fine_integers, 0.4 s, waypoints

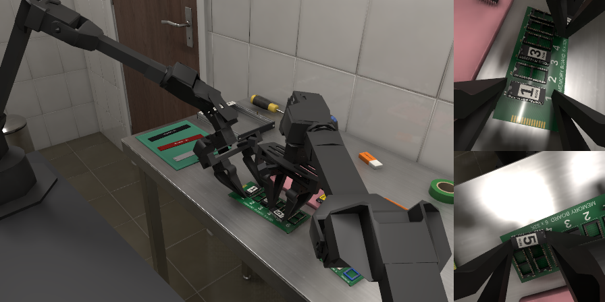R 411 -24 31, -18 2 -98, 14 99 -1, 36. L 433 74 15, 0 -62 -79, -100 -1 0, 51. Camera -28 -350 473, 59 63 -51, 73 -68 0
41062,-2437,3075,-2086,-29549,-61,3582,43305,7445,1545,18466,-18272,6353,5098

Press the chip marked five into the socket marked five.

42167,-2115,3942,-9147,-28369,-1083,2572,43343,7414,1568,18435,-18363,6270,5100
